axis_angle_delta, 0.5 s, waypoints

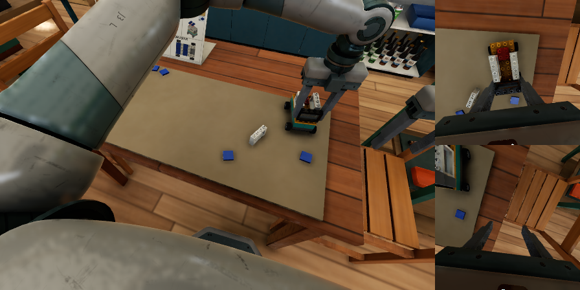R 494 -353 114, 0 0 -100, 11 -99 0, 82. L 570 -143 91, 0 0 -100, 11 -99 0, 63. Base. Camera 123 16 515, 52 15 -84, 27 -96 0

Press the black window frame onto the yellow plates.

right rotation: 0.30 0.47 0.83 0.3
left position: 0.0 0.0 -1.6; gripper: 5.3
base: 0.0 0.0 0.0
